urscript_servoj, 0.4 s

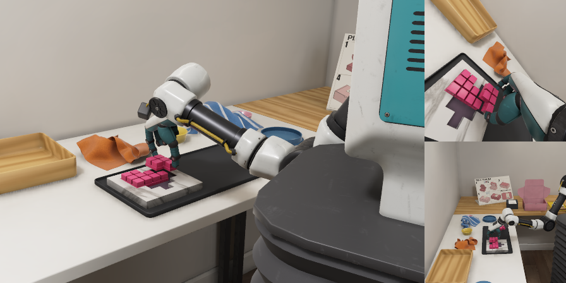R joints 24 2 88 -18 -77 13, 554 -305 58, -6 -17 -98, 95 -32 0, 38, tips 15 11 124, 15 83 126, 6 45 63, -10 42 56, -22 42 51. Torso joints 359. Base. Camera -33 563 468, 45 -83 -33, -88 -48 3
servoj([0.4272, 0.0287, 1.5323, -0.3136, -1.3526, 0.2338])
rq_move(153)
set_thumb([0.015, 0.011, 0.124])
set_index([0.015, 0.083, 0.126])
set_middle([0.006, 0.045, 0.063])
set_ring([-0.010, 0.042, 0.056])
set_little([-0.022, 0.042, 0.051])
set_torso([0.359])
set_base([0.000, 0.000, 0.0000])

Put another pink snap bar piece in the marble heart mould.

servoj([0.4183, 0.0303, 1.5153, -0.3049, -1.3275, 0.2455])
rq_move(194)
set_thumb([0.016, 0.028, 0.122])
set_index([0.016, 0.066, 0.123])
set_ring([-0.010, 0.043, 0.056])
set_little([-0.021, 0.041, 0.052])
set_base([0.000, 0.000, 0.0003])
